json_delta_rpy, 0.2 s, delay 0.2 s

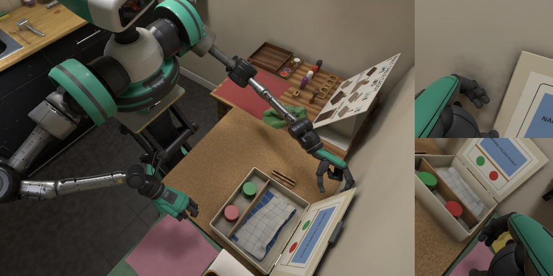R 394 -224 151, 13 0 -99, 95 27 13, 44, tips 15 17 125, 23 76 126, 7 76 126, -10 40 66, -22 39 60. L 740 114 201, 47 -68 -57, -87 -46 -17, 43, tips 15 -18 124, 24 -76 125, 7 -76 125, -10 -40 66, -21 -39 60. Base. Camera 631 -310 926, -39 38 -84, 76 64 -7

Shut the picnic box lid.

{"left": {"position": {"x": -10.5, "y": -9.6, "z": 4.4}, "rotation": {"roll": 0.0, "pitch": -3.3, "yaw": -3.0}, "grip": 0.26, "thumb": {"thumb_x": 0.0, "thumb_y": 0.5, "thumb_z": -1.0}, "index": {"index_x": 0.0, "index_y": -2.6, "index_z": -0.4}, "middle": {"middle_x": 0.0, "middle_y": -1.0, "middle_z": 0.1}, "ring": {"ring_x": 0.0, "ring_y": 0.0, "ring_z": -1.0}, "little": {"little_x": -0.1, "little_y": 0.0, "little_z": -1.1}}}
